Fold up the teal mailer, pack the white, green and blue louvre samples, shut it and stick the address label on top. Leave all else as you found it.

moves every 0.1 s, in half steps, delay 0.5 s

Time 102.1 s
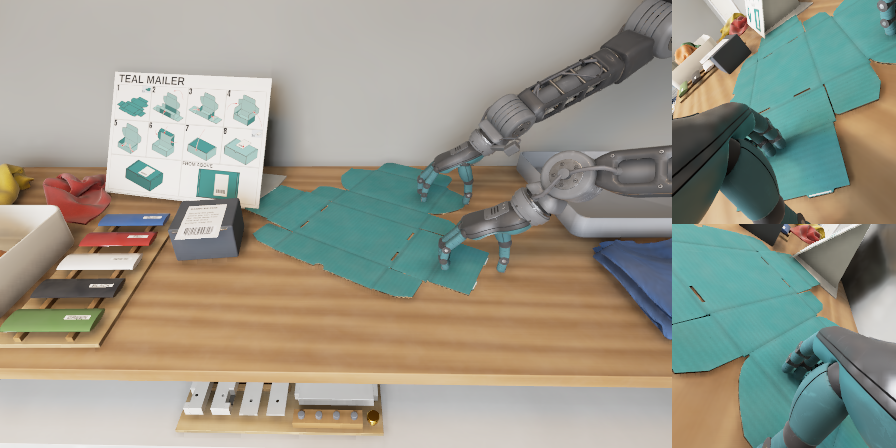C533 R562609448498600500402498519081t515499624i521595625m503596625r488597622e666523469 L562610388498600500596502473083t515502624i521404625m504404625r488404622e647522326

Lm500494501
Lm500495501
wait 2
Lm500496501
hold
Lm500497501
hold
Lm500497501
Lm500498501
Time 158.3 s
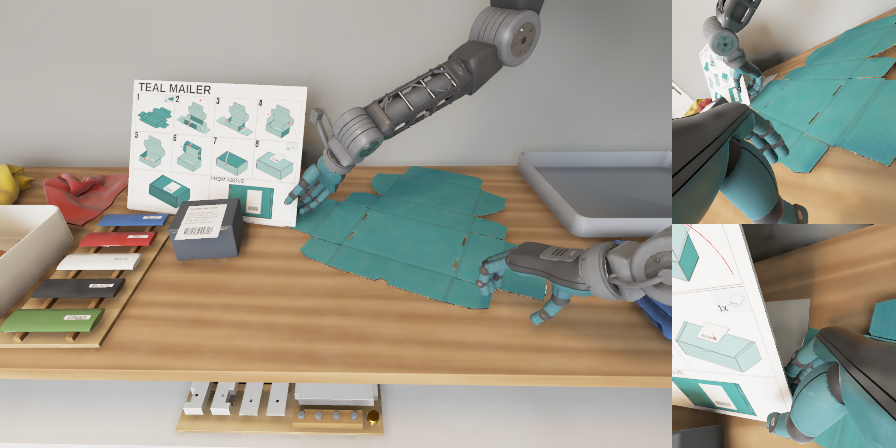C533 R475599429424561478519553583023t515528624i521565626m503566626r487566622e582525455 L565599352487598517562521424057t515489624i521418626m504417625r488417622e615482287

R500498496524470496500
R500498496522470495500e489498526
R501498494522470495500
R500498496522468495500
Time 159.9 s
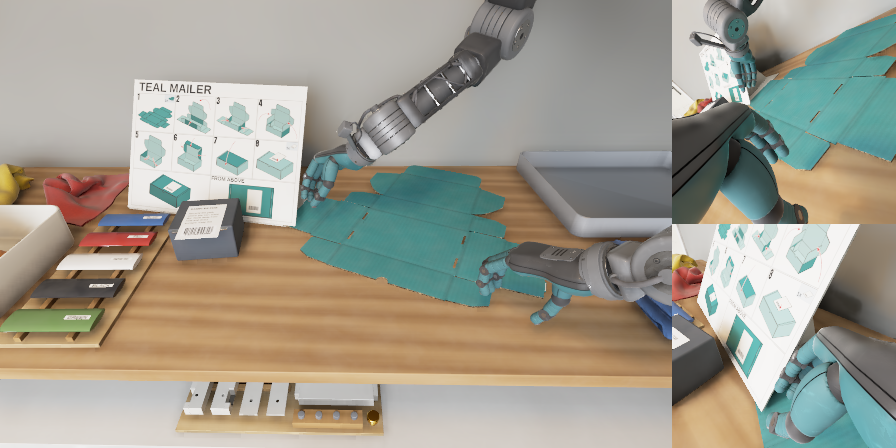C533 R485595423456586474449500586023t515528624i521565626m503566626r487566622e583523471 L565599352487598517562521424057t515489624i521418626m504417625r488417622e615482287

R501498494522470495500
R503500492522470495500
R503500492522470495500
R501500494522470495500e479492518
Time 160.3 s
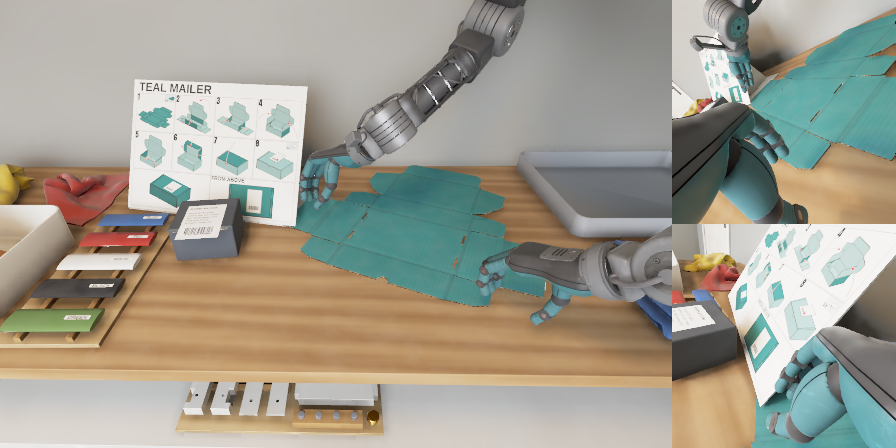C533 R486595422465592481431488571023t515528624i521565626m503566626r487566622e580522474 L565599352487598517562521424057t515489624i521418626m504417625r488417622e615482287

R501498491522468495500
R501498491524468496500
R503500492522470495500
R503500492522470495500
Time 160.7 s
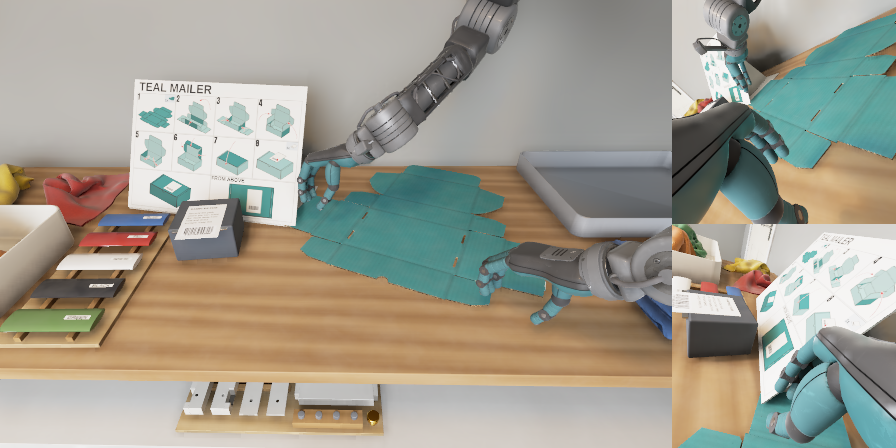C533 R486595421472595490417481552023t515528624i521565626m503566626r487566622e577521477 L565599352487598517562521424057t515489624i521418626m504417625r488417622e615482287

R503498492522470495500
R503500492522470495500
R504500493519474495500
R503500495517480496500
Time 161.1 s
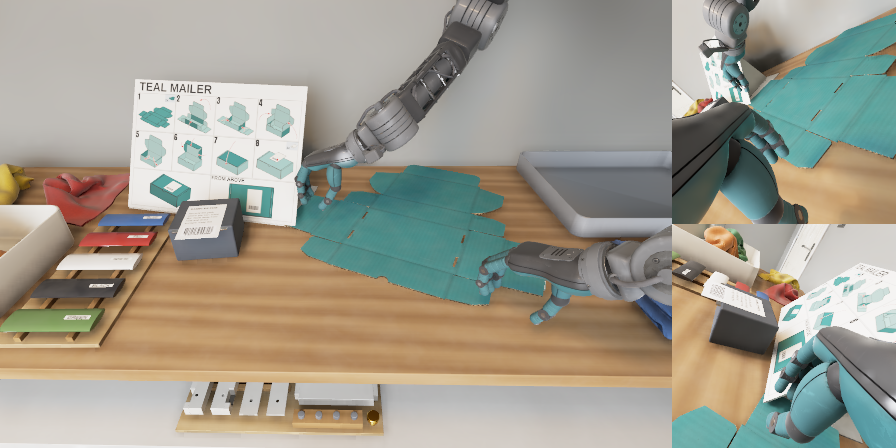C533 R487595420477597500407477528023t515528624i521565626m503566626r487566622e573519480 L565599352487598517562521424057t515489624i521418626m504417625r488417622e615482287

R502500497509488496500
hold
hold
hold
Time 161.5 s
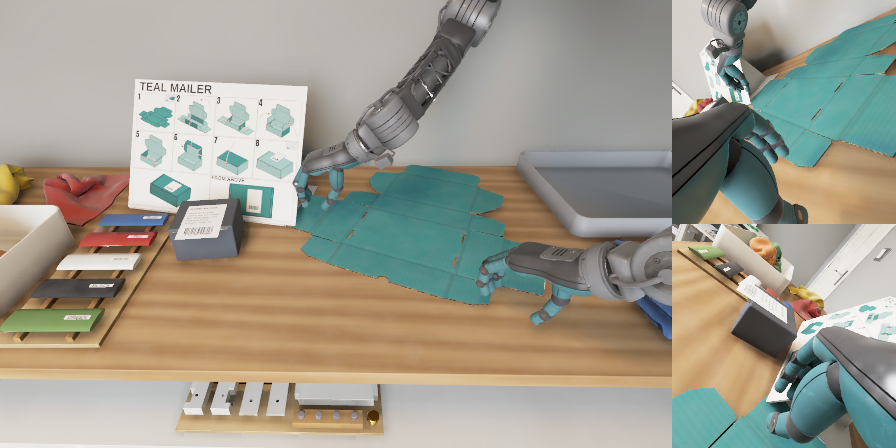C533 R488595419479597511402478505023t515528624i521565626m503566626r487566622e570518482 L565599352487598517562521424057t515489624i521418626m504417625r488417622e615482287

hold
hold
hold
hold
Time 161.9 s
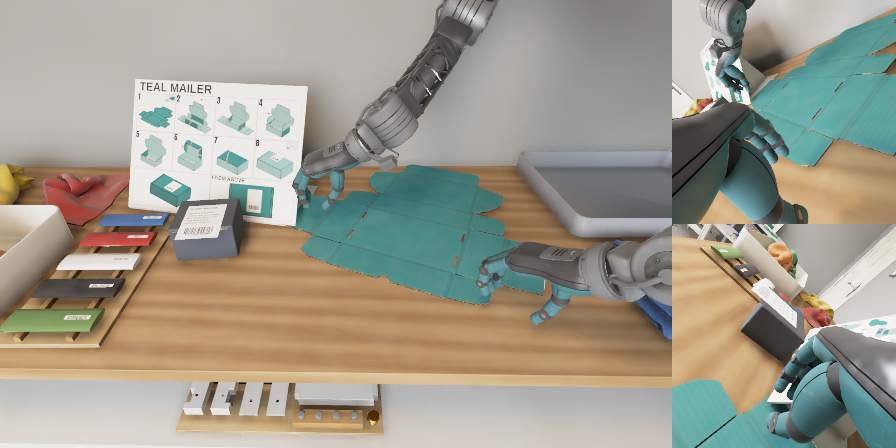C533 R488595418480597514402480498023t515528624i521565626m503566626r487566622e569518482 L565599352487598517562521424057t515489624i521418626m504417625r488417622e615482287

hold
hold
hold
Rt500497501i500504501m501497498
Rt499487502i498516502m501487489r501493497
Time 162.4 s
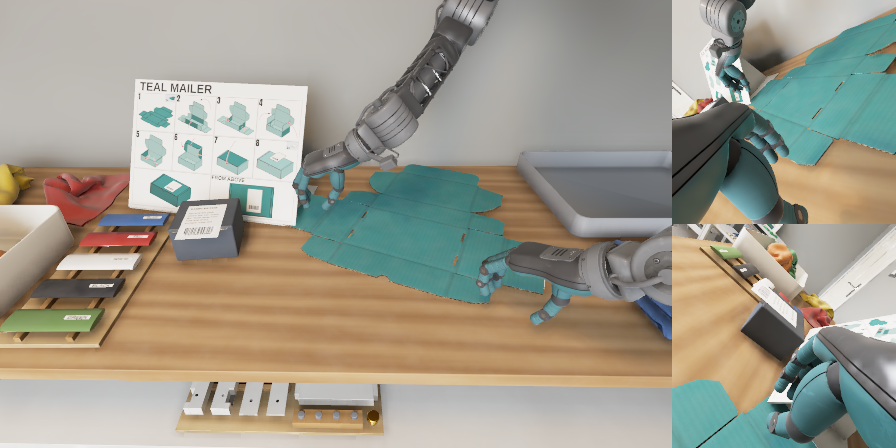C533 R488595418480597514402480499023t515528624i521565626m503566626r487566622e569518482 L565599352487598517562521424057t515489624i521418626m504417625r488417622e615482287

Rt499473502i496529501m502481472r502478479
Rt500469499i495533497m502483460r503473458
Rt501473497i496524496m502491463r500483455
Rm501498479r500497469
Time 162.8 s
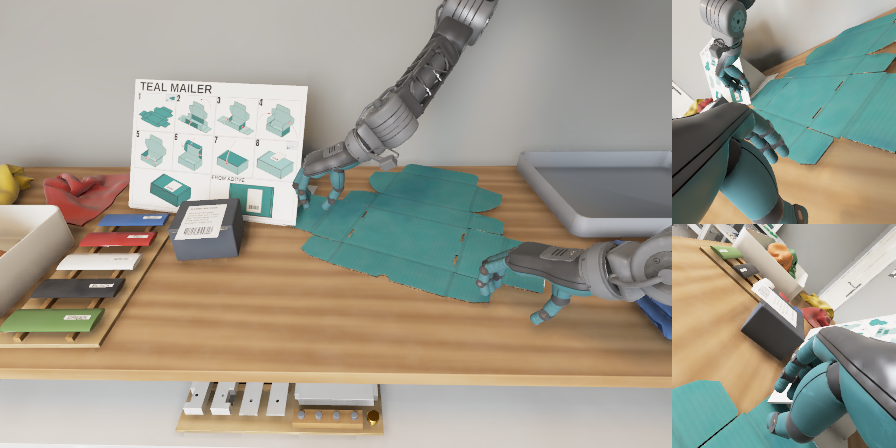C533 R488595418480597514402480499023t515528624i521566626m503566626r487566622e569518482 L565599352487598517562521424057t515489624i521418626m504417625r488417622e615482287

Rt500492498m500499491r501502485
Rr501501494
Rm500500498
Rm500500499
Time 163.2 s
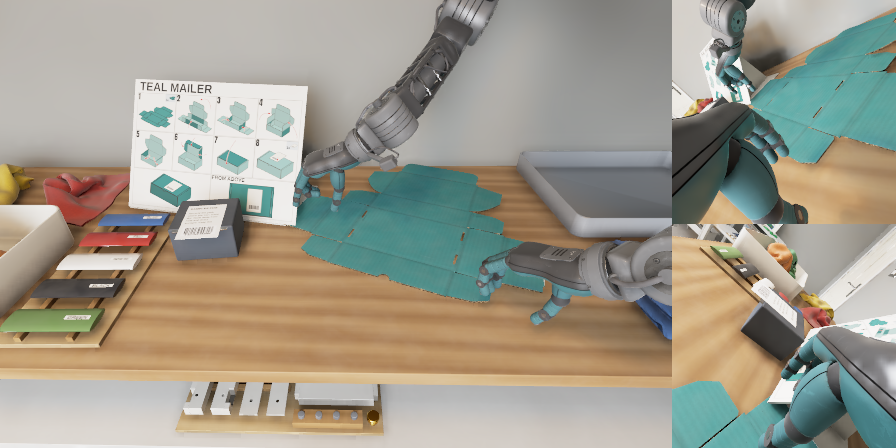C533 R488595418480597514402480499057t515499626i517598626m506545590r489540590e569518482 L565599352487598517562521424057t515489624i521418626m504417625r488417622e615482287

hold
hold
hold
hold
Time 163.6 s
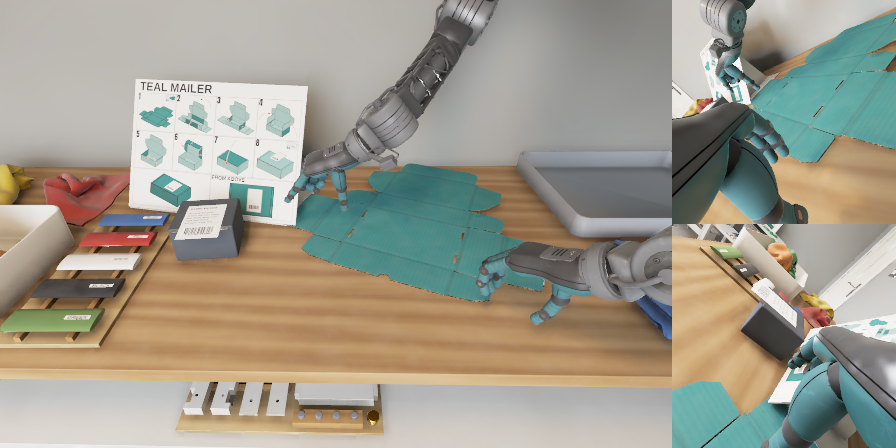C533 R488595418480597514402480499072t515488623i515606624m506543575r490540567e569518482 L565599352487598517562521424057t515489624i521418626m504417625r488417622e615482287

hold
hold
hold
hold
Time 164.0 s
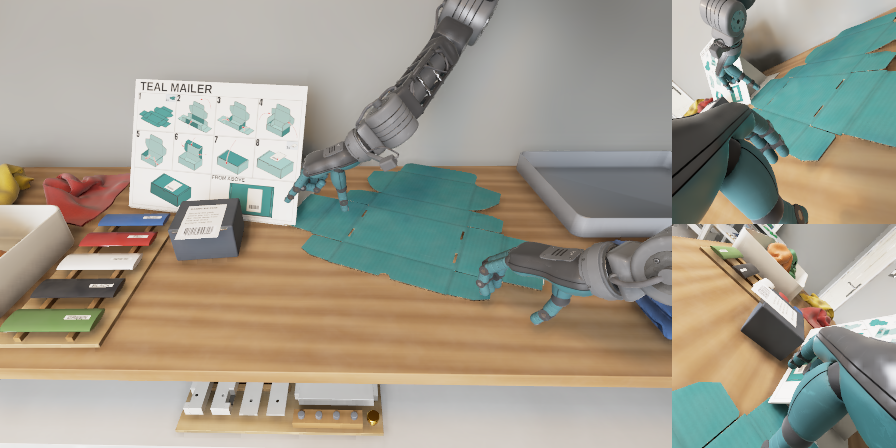C533 R488595418480597514402480499072t515488623i515606624m506544574r490540566e569518482 L565599352487598517562521424057t515489624i521418626m504417625r488417622e615482287

hold
hold
hold
Re511506493
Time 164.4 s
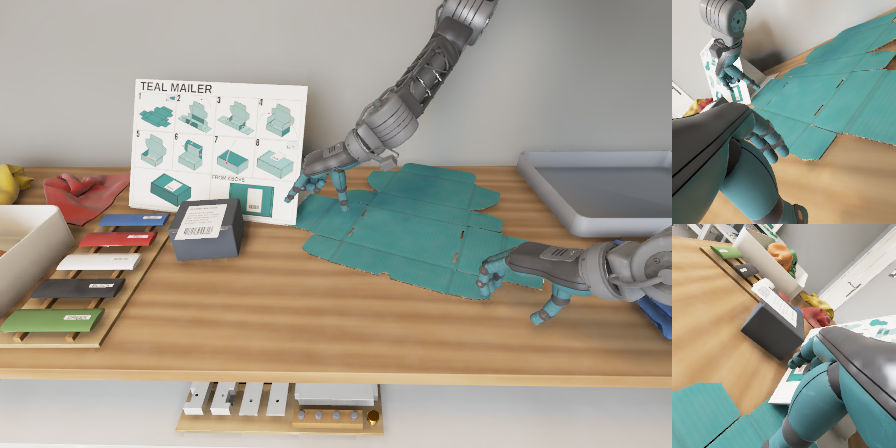C533 R488595418480597514402480499072t515488623i515606624m506544574r490540566e569518482 L565599352487598517562521424057t515489624i521418626m504417625r488417622e615482287

Re531514484
Re546518475
Re550518470
Re549516467
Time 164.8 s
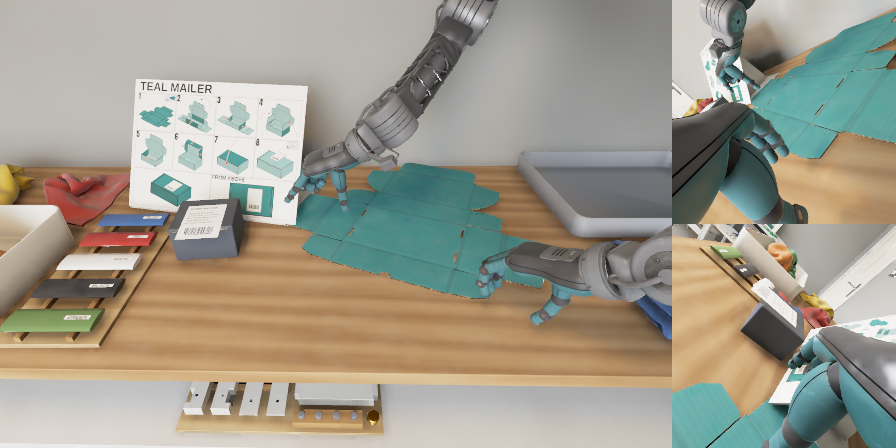C533 R488595418480597514402480499072t515488623i515606624m506544574r490540566e569518482 L565599352487598517562521424057t515489624i521418626m504417625r488417622e615482287

Re547516466
hold
hold
hold
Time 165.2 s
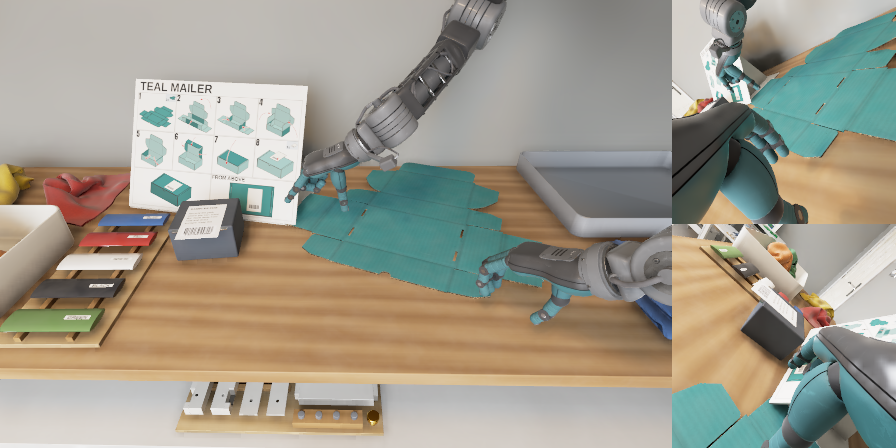C533 R488595418480597514402480499072t515488623i515606624m506544574r490540566e577521477 L565599352487598517562521424057t515489624i521418626m504417625r488417622e615482287

hold
hold
hold
hold
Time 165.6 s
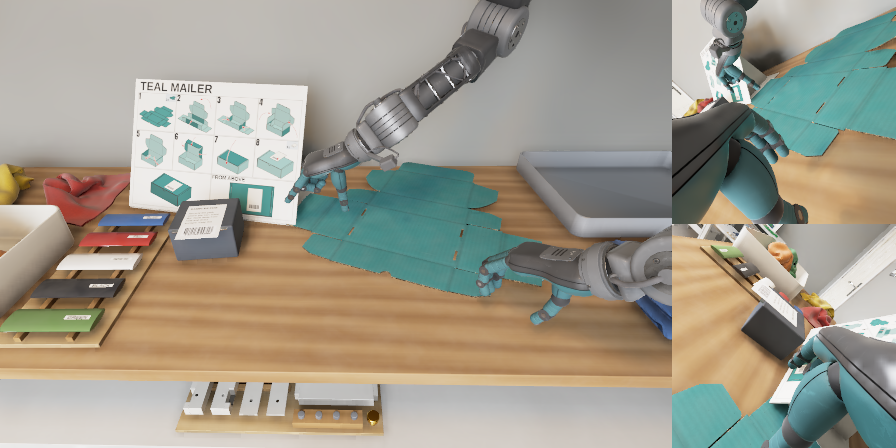C533 R488595418480597514402480499072t515488623i515606624m506544574r490540566e583523473 L565599352487598516562521424057t515489624i521418626m504417625r488417622e615482286

hold
hold
hold
hold
hold
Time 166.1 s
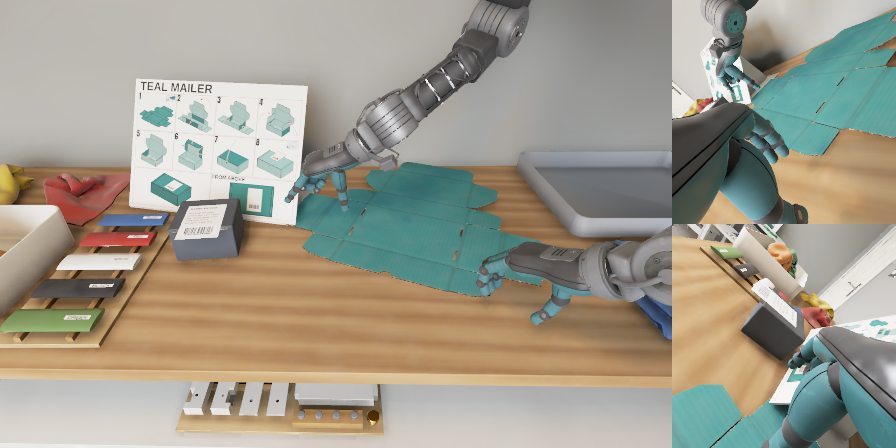C533 R488595418480597514402480499072t515488623i515606624m506544574r490540566e583523473 L565599352487598517562521424057t515489624i521418626m504417625r488417622e615482286

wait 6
R499500497 B500500498
R500500493500498500500 B500500495
R499500490500496500500 B501500493
R498500487500496500500 B501500491
R498500485500496500500 B501501488
R498502480500494500500 B501501486
R499502478500494500500 B502500484
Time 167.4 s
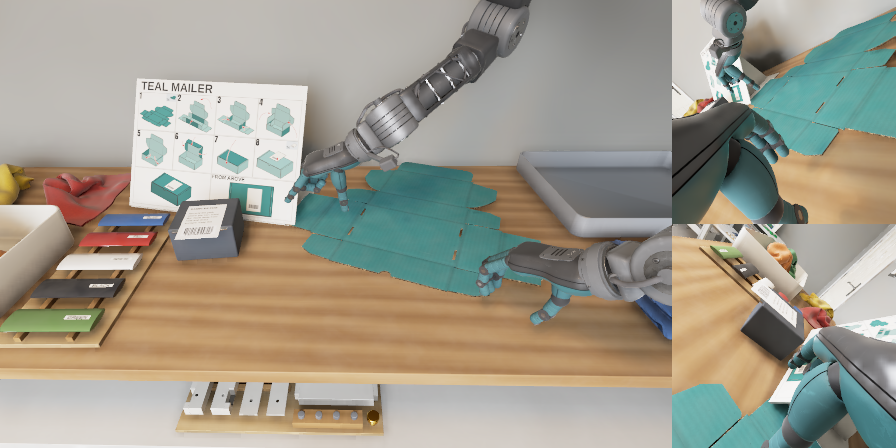C533 R488595418480597514402480499072t515488623i515606624m506544574r490540566e583523473 L565599352487598517561521424057t515489624i521418626m504417625r488417622e614482286

R497500482500494500500 B502500483
R496498476500492500500 B502501481
R497500470500492500500 B501501480
R497500470500492500500 B502500478
